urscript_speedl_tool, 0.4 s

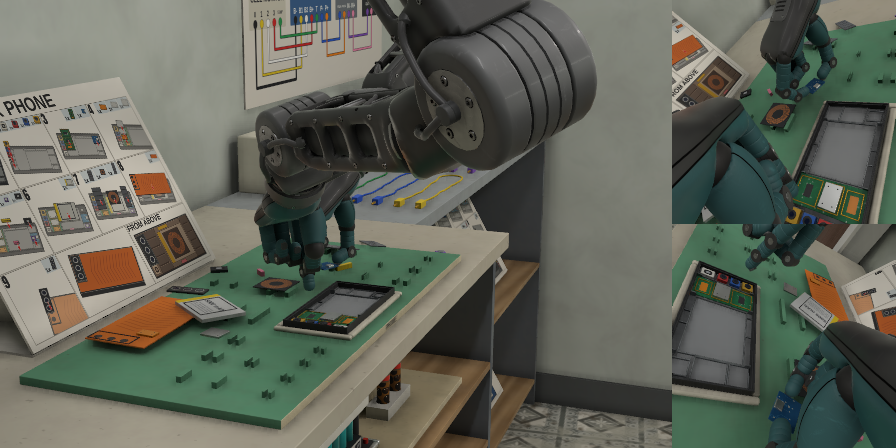R -16 389 1329, 3 100 -3, -71 0 -70, 13, tips 18 27 106, 18 66 108, 6 45 64, -10 43 57. L -36 354 1161, 13 99 6, 38 0 -93, 0, tips 21 -44 81, 17 -47 124, 6 -43 75, -10 -40 66. Base. Camera 419, 0 24 97, 100 1 0

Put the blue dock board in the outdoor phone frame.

speedl(in_tool([0.045, 0.006, 0.001, 0.07, 0.02, -1.25]), a=5) # right
rq_move(255) # right
set_thumb([0.000, 0.000, 0.000]) # right
set_index([0.000, 0.000, 0.000]) # right
set_middle([0.000, 0.000, 0.000]) # right
set_ring([0.000, 0.000, 0.000]) # right
speedl(in_tool([0.000, 0.000, 0.000, 0.00, 0.00, 0.00]), a=5) # left
rq_move(255) # left
set_thumb([0.000, 0.000, 0.000]) # left
set_index([0.000, 0.000, 0.000]) # left
set_middle([0.000, 0.000, 0.000]) # left
set_ring([0.000, 0.000, 0.000]) # left
set_base([0.000, 0.000, 0.000])
